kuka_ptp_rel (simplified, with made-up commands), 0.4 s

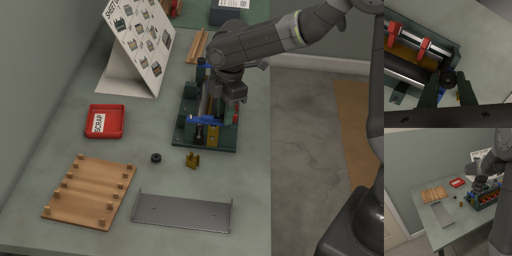R joints -10 29 93 0 58 128, 512 10 111, 0 0 -100, -88 47 0, 26. Torso joints 438. Base. Camera 2 912 901, 44 -64 -63, -80 -59 5

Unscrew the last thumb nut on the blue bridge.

PTP_REL {A1 0.09, A2 -0.08, A3 0.04, A4 0.12, A5 -0.05, A6 -51.45}
GRIP(15.1)
